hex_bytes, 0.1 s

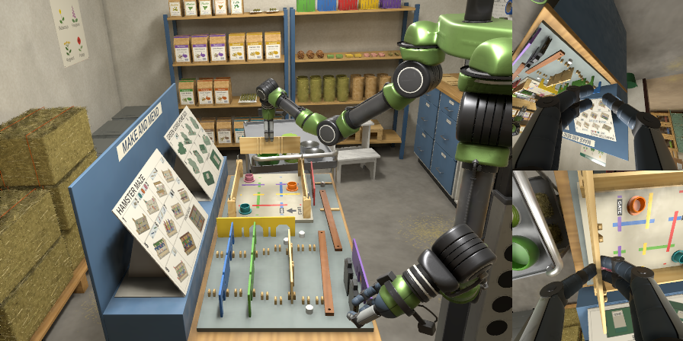R 34 634 1786, 0 100 -10, -4 -10 -99, 0, tips 0 -8 144, 12 9 146, -12 9 146. L 175 591 641, -46 73 50, -67 8 -74, 13, tips 0 15 146, 12 -14 146, -12 -15 147. Base. Camera 1710, -2 40 91, 100 4 0

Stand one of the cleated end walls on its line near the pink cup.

8027FB81C7EC803800FFF800800800800800800800800800800800800800800800E57800800800800800800800800800800800800
